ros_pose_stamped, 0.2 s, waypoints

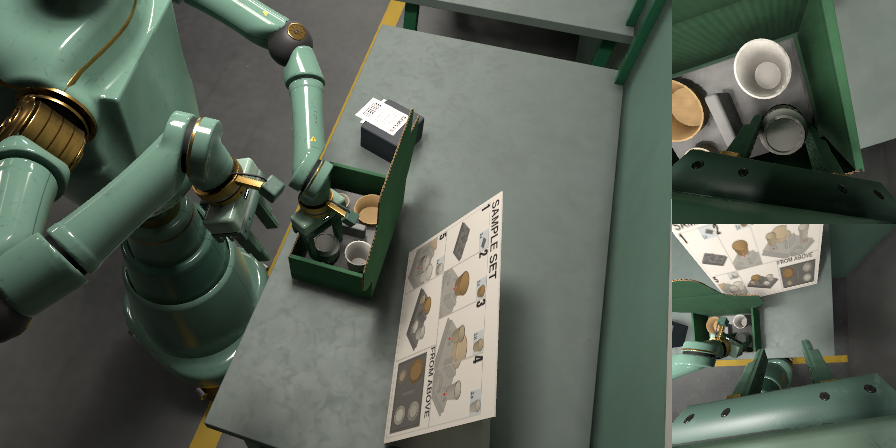R 398 -299 396, 34 0 -94, 1 -100 0, 48. L 442 -90 58, 13 -11 -99, -63 -77 0, 60. Base. Camera 599 -761 1155, -11 55 -83, 99 17 -2
right_pose: {position: {x: 0.3983, y: -0.2988, z: 0.3963}, orientation: {x: -0.985, y: -0.004, z: -0.174, w: 0.001}}
right_gripper: {position: 0.0484}
left_pose: {position: {x: 0.4419, y: -0.0898, z: 0.0581}, orientation: {x: 0.938, y: -0.335, z: 0.079, w: 0.030}}
left_gripper: {position: 0.0595}
base: {forward: 0.0000, left: 0.0000, turn_left: 0.000}

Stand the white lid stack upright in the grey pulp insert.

right_pose: {position: {x: 0.3985, y: -0.2985, z: 0.3965}, orientation: {x: -0.985, y: -0.007, z: -0.171, w: 0.003}}
left_pose: {position: {x: 0.4421, y: -0.0896, z: 0.0447}, orientation: {x: 0.937, y: -0.339, z: 0.079, w: 0.033}}
left_gripper: {position: 0.0559}
base: {forward: -0.0004, left: -0.0004, turn_left: 0.001}
